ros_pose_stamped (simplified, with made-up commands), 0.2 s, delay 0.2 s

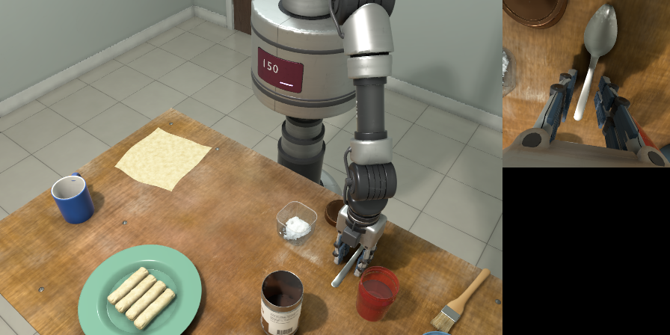R 419 398 25, -4 0 -100, 2 100 0, 38. Camera 1008 580 867, -56 -45 -70, -62 79 -1
pose: {position: {x: 0.4192, y: 0.3985, z: 0.0250}, orientation: {x: -0.008, y: -1.000, z: 0.001, w: 0.019}}
gripper: {position: 0.0377}

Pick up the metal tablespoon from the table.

pose: {position: {x: 0.4189, y: 0.3986, z: 0.0185}, orientation: {x: -0.008, y: -1.000, z: -0.002, w: 0.016}}
gripper: {position: 0.0277}
